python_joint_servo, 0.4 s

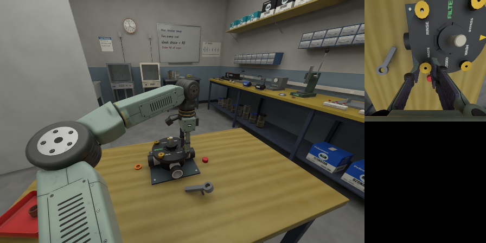R joints -18 119 79 90 61 99 -152, 642 -272 131, 0 0 -100, 97 -26 0, 24. Torso joints 566. Base. Camera 238 -42 468, 80 -42 -43, -46 -89 0
arm.servo_j([-0.315, 2.068, 1.383, 1.573, 1.066, 1.735, -2.658])
arm.gripper.move(0.024)
torso.move(0.566)
base.move(0.000, 0.000, 0.000)

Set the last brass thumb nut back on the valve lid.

arm.servo_j([-0.315, 2.063, 1.387, 1.580, 1.071, 1.729, -2.657])
arm.gripper.move(0.019)
